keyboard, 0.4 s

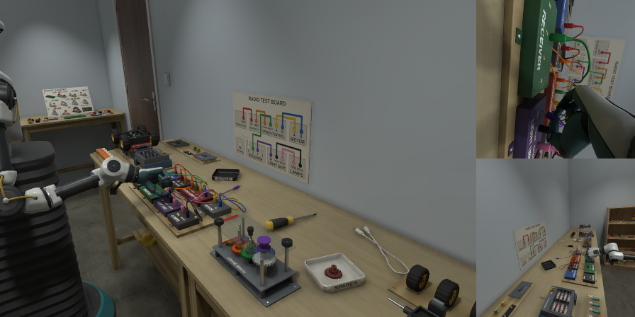R -257 474 1066, 77 57 -29, 40 -7 92, 0, tips 19 36 106, 19 56 108, 7 45 63, -10 43 56, -22 42 51. Base. Camera 533, -1 31 95, 100 3 0

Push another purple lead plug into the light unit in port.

> thumb -2 -10 7 index -2 8 7 middle 0 1 -1 ring -1 1 -1 little 0 0 -1
